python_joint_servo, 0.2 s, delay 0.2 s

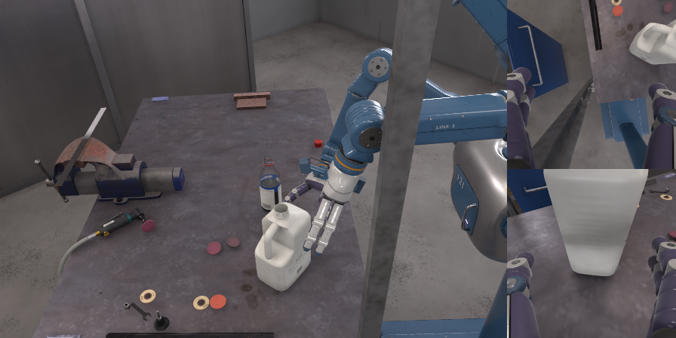R joints 129 29 110 85 -48 -76, 576 -159 993, 46 78 -42, 87 -49 4, 126, tips 0 -75 146, 12 74 147, -12 74 147. L joints 172 0 83 0 -68 77, 573 225 1338, 34 0 -94, -21 -97 -8, 126, tips 0 75 145, 12 -74 147, -12 -74 147. Torso joints 767. Camera 637 849 1970, 7 -78 -62, -100 -3 -8
right.servo_j([2.255, 0.508, 1.922, 1.485, -0.832, -1.324])
right.gripper.move(0.126)
right.move_thumb(0.000, -0.075, 0.146)
right.move_index(0.012, 0.074, 0.147)
right.move_middle(-0.012, 0.074, 0.147)
left.servo_j([2.999, -0.001, 1.449, 0.000, -1.185, 1.342])
left.gripper.move(0.126)
left.move_thumb(0.000, 0.075, 0.145)
left.move_index(0.012, -0.074, 0.147)
left.move_middle(-0.012, -0.074, 0.147)
torso.move(0.767)

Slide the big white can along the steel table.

right.servo_j([2.205, 0.449, 1.968, 1.716, -0.856, -1.428])
